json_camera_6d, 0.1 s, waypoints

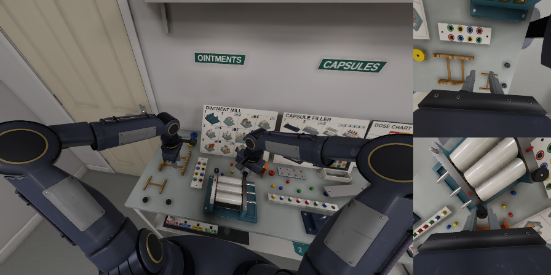R 183 168 665, 0 72 69, -76 -45 47, 24. L -137 114 649, 0 72 69, -18 68 -71, 31. Base. Camera 707, 0 -72 -69
{"right": {"position": [0.183, 0.168, 0.665], "rotation": [-0.649, 0.526, -0.550, -0.761, -0.449, 0.468], "gripper": 0.024}, "left": {"position": [-0.137, 0.114, 0.649], "rotation": [0.984, 0.124, -0.129, -0.179, 0.683, -0.708], "gripper": 0.031}, "base": [0.000, 0.000, 0.000]}

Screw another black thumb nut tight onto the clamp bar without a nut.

{"right": {"position": [0.183, 0.171, 0.667], "rotation": [-0.660, 0.523, -0.540, -0.752, -0.456, 0.477], "gripper": 0.000}, "left": {"position": [-0.137, 0.114, 0.649], "rotation": [0.984, 0.124, -0.129, -0.179, 0.684, -0.708], "gripper": 0.031}, "base": [0.000, 0.000, 0.001]}
